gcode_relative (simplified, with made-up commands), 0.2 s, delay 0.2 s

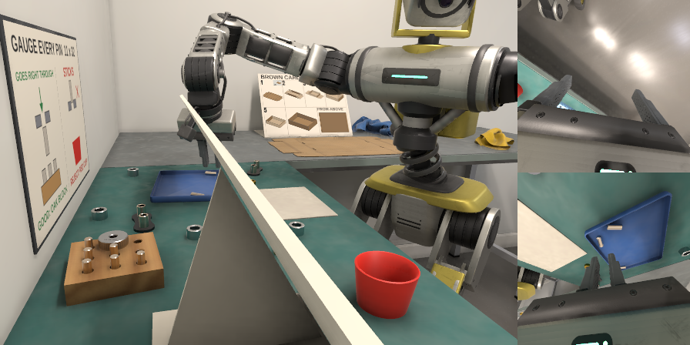R 386 -301 891, -33 -27 -90, 64 -77 0, 18. L 303 463 960, 0 0 -100, 0 100 0, 110. Base. Camera 882 324 1096, -69 -67 -28, -70 71 3

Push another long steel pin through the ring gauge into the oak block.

T1 G91 G1 X-1.4 Y-0.1 Z-9.4
